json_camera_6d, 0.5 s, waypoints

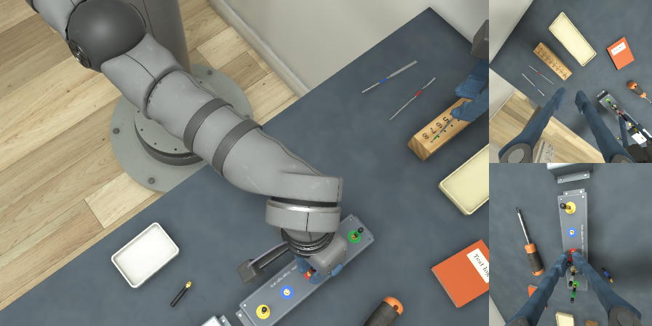R 108 167 742, 16 50 85, -67 -58 47, 8. L 326 -90 685, 0 37 93, -28 89 -36, 22. Camera 821, 0 -37 -93
{"right": {"position": [0.108, 0.167, 0.742], "rotation": [-0.726, 0.644, -0.242, -0.668, -0.577, 0.470], "gripper": 0.008}, "left": {"position": [0.326, -0.090, 0.685], "rotation": [0.959, 0.262, -0.106, -0.283, 0.890, -0.358], "gripper": 0.022}}

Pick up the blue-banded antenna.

{"right": {"position": [0.108, 0.163, 0.731], "rotation": [-0.720, 0.650, -0.244, -0.674, -0.571, 0.469], "gripper": 0.024}, "left": {"position": [0.318, -0.085, 0.690], "rotation": [0.940, 0.316, -0.128, -0.341, 0.872, -0.350], "gripper": 0.030}}
